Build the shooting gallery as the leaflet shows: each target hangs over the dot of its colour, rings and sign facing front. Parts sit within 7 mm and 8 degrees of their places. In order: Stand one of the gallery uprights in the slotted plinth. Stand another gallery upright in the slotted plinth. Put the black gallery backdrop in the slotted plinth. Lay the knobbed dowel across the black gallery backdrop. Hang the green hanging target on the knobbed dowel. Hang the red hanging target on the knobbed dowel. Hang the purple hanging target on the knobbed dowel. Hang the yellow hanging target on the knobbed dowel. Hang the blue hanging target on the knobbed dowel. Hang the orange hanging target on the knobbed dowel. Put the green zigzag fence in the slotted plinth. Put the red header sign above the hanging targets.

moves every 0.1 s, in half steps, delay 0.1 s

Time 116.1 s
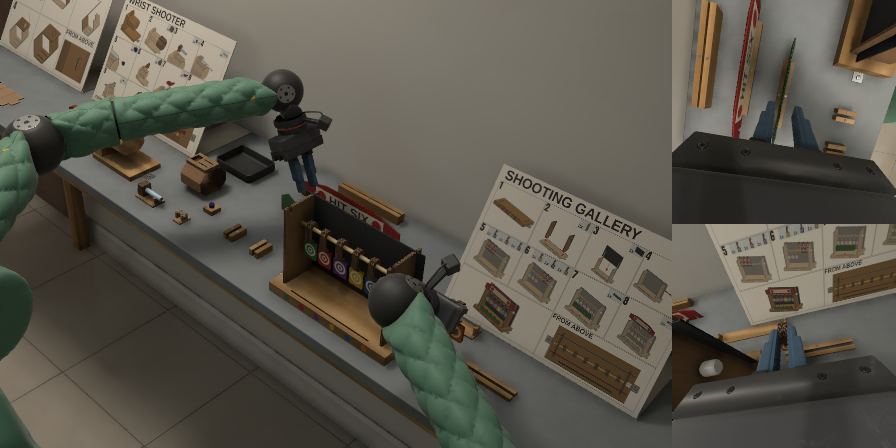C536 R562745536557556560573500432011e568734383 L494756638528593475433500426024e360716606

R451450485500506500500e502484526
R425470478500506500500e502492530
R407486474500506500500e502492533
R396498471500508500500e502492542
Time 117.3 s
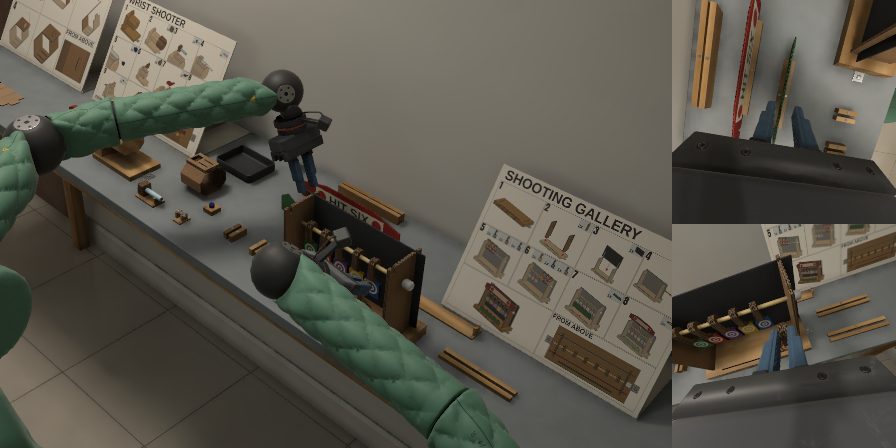C536 R521737537562556554566500424011e568726413 L494757638528593475433500426024e361716606

R530502539
R526498532
R517498520
R509496509
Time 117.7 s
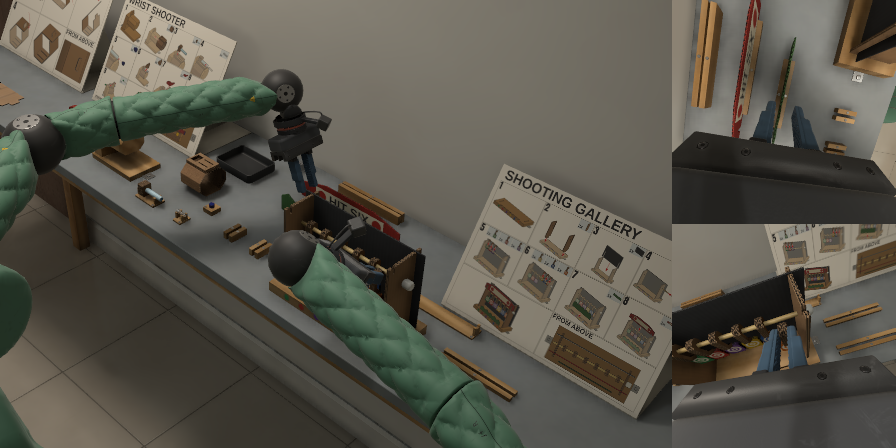C536 R527738545562557554566500425011e568726416 L494757638528593475433500426024e360716606

hold
hold
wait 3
R498498496
R500498496
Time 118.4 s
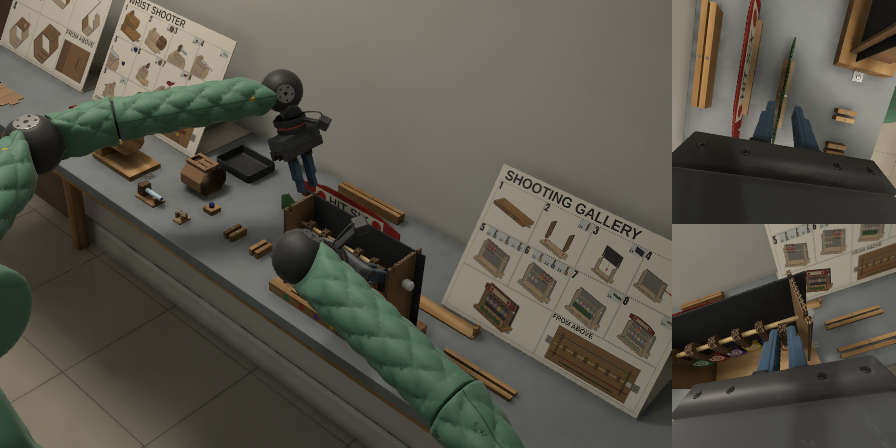C536 R528738546562556554566500425011e568727416 L494757638528593475433500426024e360716606

hold
hold
hold
R502496504
R509498509
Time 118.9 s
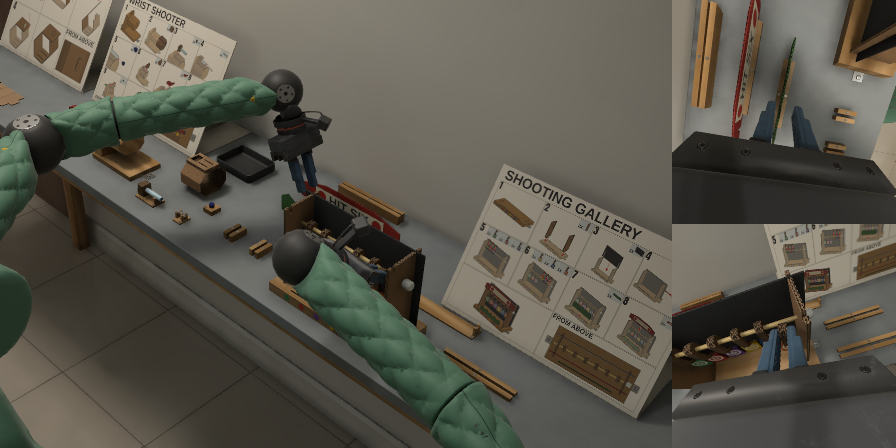C536 R528738546562556554566500425011e568727416 L494757638528593475433500426024e360716606

R515498512
R517500516
R514502513502500499500
R509508509
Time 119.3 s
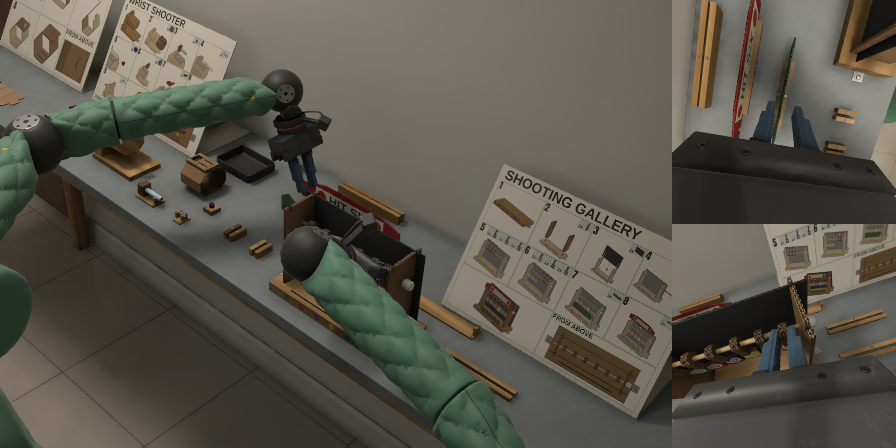C536 R532739549562556554566500425011e568727417 L494757638528593475433500426024e360716606

R504510503
R500508500499500498510
R499504498499500498506
R499500498500500500500
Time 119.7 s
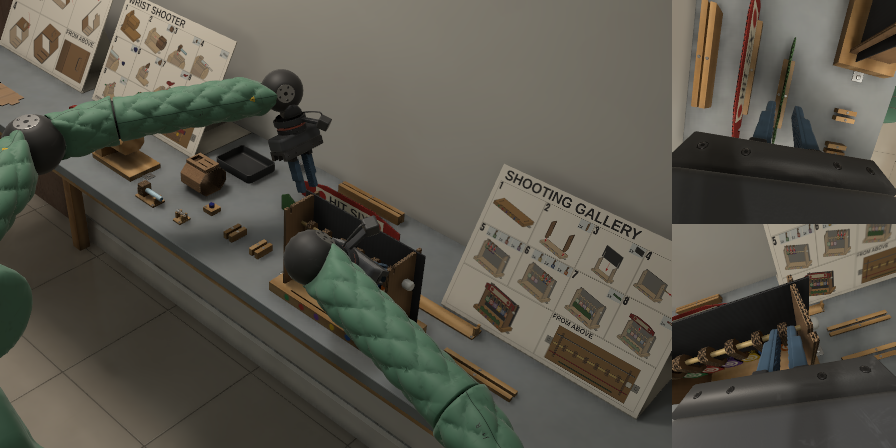C536 R533741550563556554566500425012e568729417 L494757638528593475433500426024e360716606

hold
hold
hold
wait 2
R492492493 L501506497
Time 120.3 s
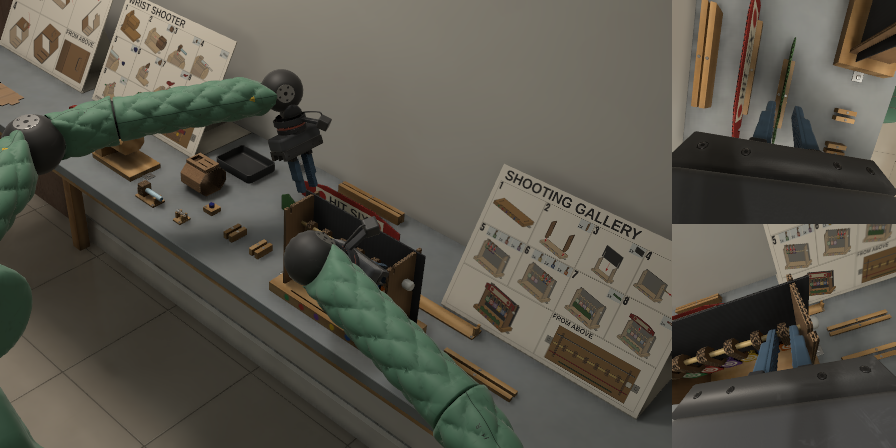C536 R533741550563556555566500425017e568729417 L494757638528593475433500426024e360716606

R483484484e499490503 L503514494
R470470473 L507520492
R461460464500500500515 L509524491
R465460455 L508528489
